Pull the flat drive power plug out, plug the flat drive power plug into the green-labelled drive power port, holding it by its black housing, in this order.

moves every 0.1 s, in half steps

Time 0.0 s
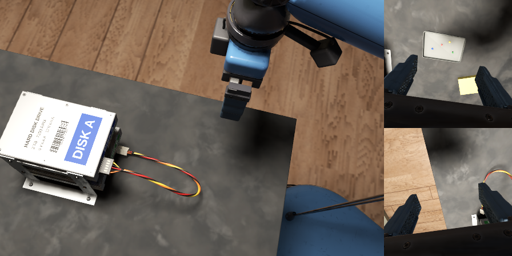C567 R527628321500600500478500402094e603593314 L476628240500600500478500402094e551584219

R500500500500500500460
R493500490502500504460
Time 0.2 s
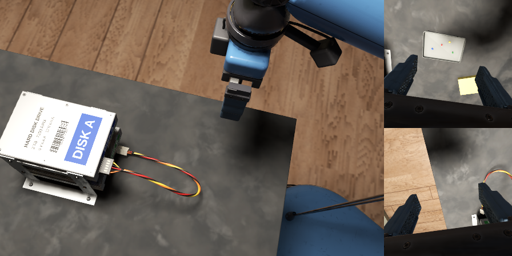C567 R527628321500600500478500403094e603593314 L476628240500600500478500402094e551584219

R480498474502500510460
R465498458503500516500
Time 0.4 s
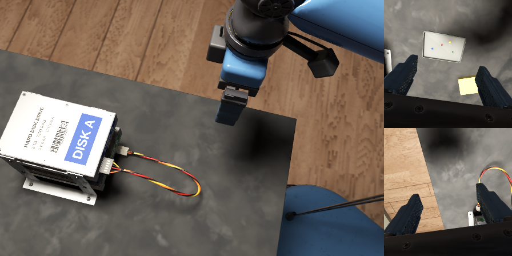C567 R524627317495600501478500402080e603593314 L476628240500600500478500402094e551584219

R453498446504500520460
R445500437506500524469
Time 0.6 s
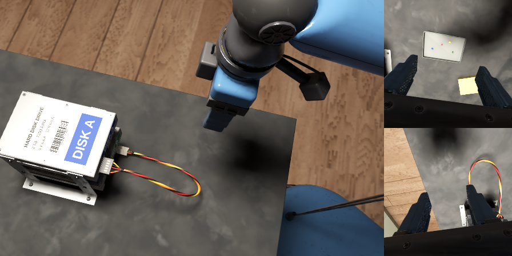C567 R518627311487599503478500403051e603592313 L476628240500600500478500402094e551584219

R439502433505500526500
R435504434505502528500
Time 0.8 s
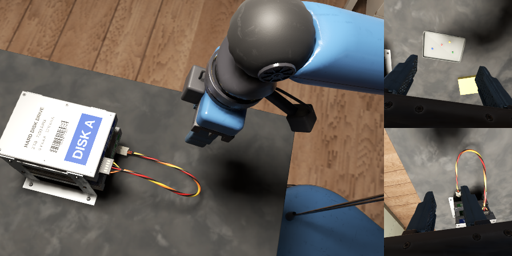C567 R511628303477597506477500403042e601592312 L476628240500600500478500402094e551584219

R431508436505502528500
R435512443505500526500
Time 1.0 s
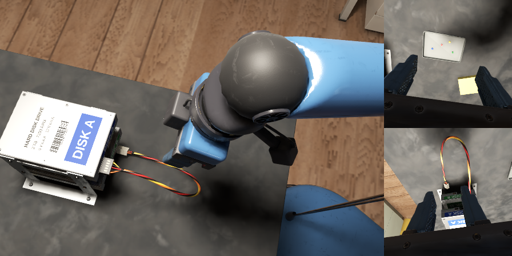C567 R504629296467594508477500403042e599592310 L476628240500600500478500402094e551584219

R437516455506500524500
R445520469505500522500
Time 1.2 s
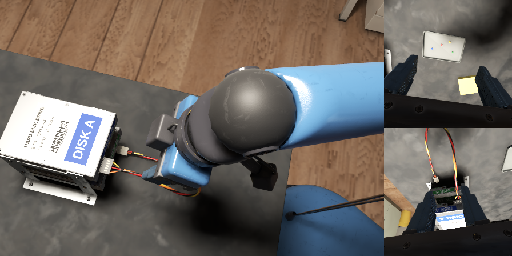C567 R497631292459591510477501403042e597591308 L476628240500600500478500402094e551584219

R455522482503500518500
R467518494501500513500
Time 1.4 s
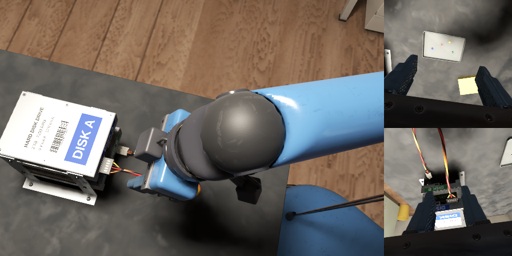C567 R492634290454588512476500403042e595591307 L476628240500600500478500402094e551584219

R478514500501500508500
R490508502
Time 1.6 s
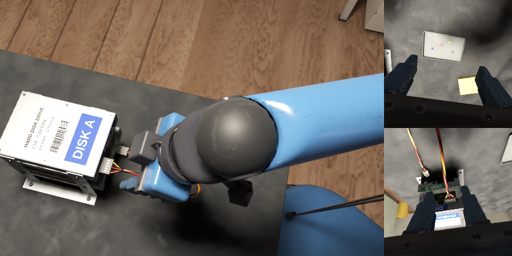C567 R490635290452587512476500403042e595591307 L476628240500600500478500402094e551584219

R496502502
hold
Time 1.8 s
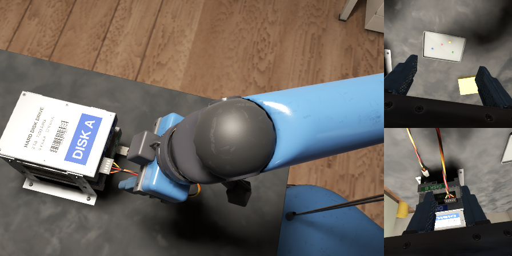C567 R490635290452587512476500403042e594591307 L476628240500600500478500402094e551584219

R500500500
hold
R496506502
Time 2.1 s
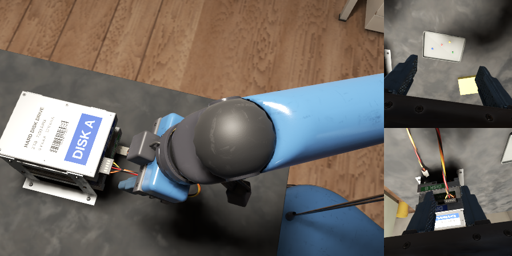C567 R490635290452587512477500403042e594591307 L476628240500600500478500402094e551584219

R491514504
R483520505
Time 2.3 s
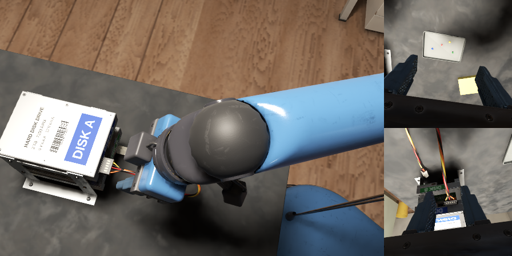C567 R489638291452587512476500403042e594591307 L476628240500600500478500402094e551584219

R475522506
R473520507
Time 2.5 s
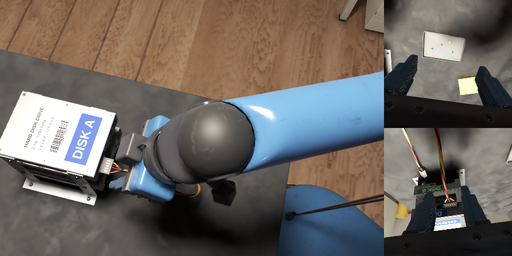C567 R485640292452587512476500403042e591590306 L476628240500600500478500402094e551584219

R476514506
R483508505
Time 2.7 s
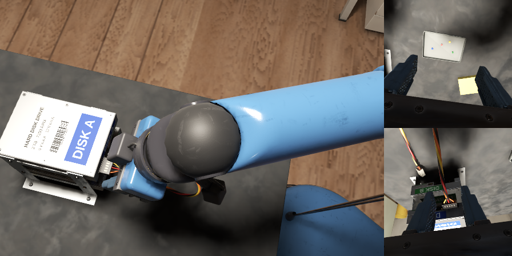C567 R483642292452587512476500403042e589589306 L475628240500600500478500402094e551584219

R489506505
hold
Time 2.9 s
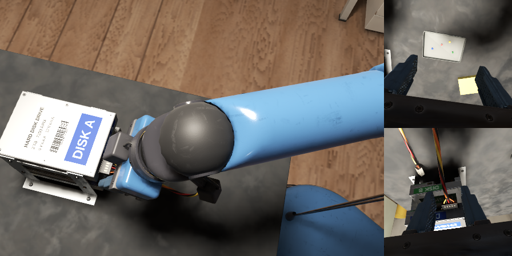C567 R482642293452587512477500403042e587589306 L476628240500600500478500402094e551584219

hold
hold
R499500498
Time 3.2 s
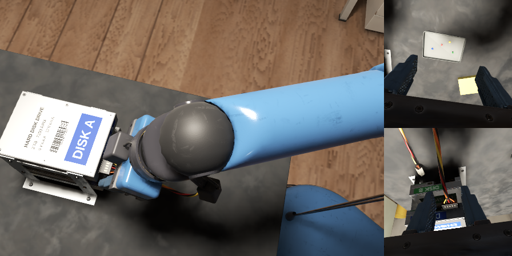C567 R482642293452587512476500403042e587589306 L476628240500600500478500402094e551584219

R499500498501500502460
R500500500501500502460
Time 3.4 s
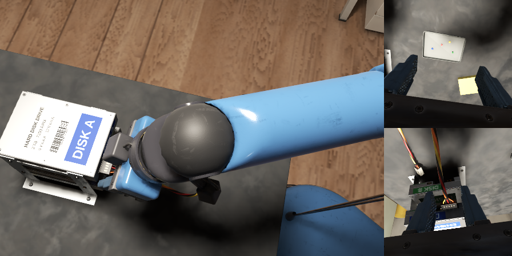C567 R482642292451587512476500403042e587589306 L476628240500600500478500402094e551584219

R501500502500500500460
R500498500
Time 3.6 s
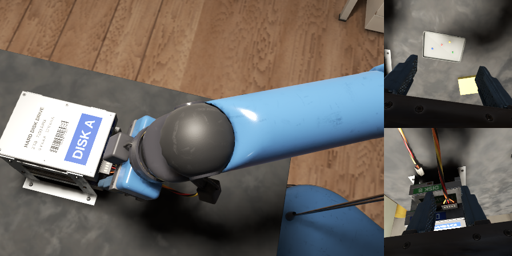C567 R482642293452587512476500403038e588589306 L476628240500600500478500402094e551584219

hold
R500498500500500500470
